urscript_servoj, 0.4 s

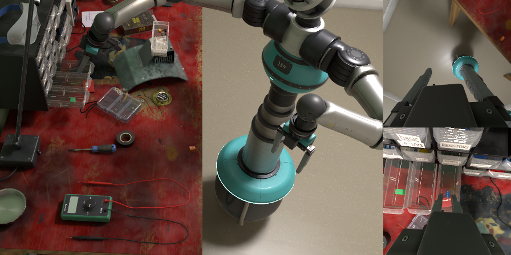R joints 86 67 -95 62 74 -62 47, 494 -555 119, 31 -31 -90, -71 -71 0, 21. L joints 99 65 -80 120 103 -104 57, 331 230 247, 0 0 -100, 0 -100 0, 80. Torso joints 195. Camera 1071 483 1274, -47 -39 -79, -72 69 8
servoj([1.4973, 1.1641, -1.6618, 1.0903, 1.2884, -1.0850, 0.8133]) # right
rq_move(189) # right
servoj([1.7220, 1.1383, -1.3892, 2.0919, 1.7917, -1.8093, 0.9868]) # left
rq_move(0) # left
set_torso([0.195])

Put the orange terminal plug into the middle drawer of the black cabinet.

servoj([1.6342, 1.2730, -1.7075, 1.5195, 1.2105, -1.2630, 1.0606]) # right
servoj([1.7182, 1.1364, -1.3811, 2.0903, 1.7924, -1.8142, 0.9877]) # left
set_torso([0.194])
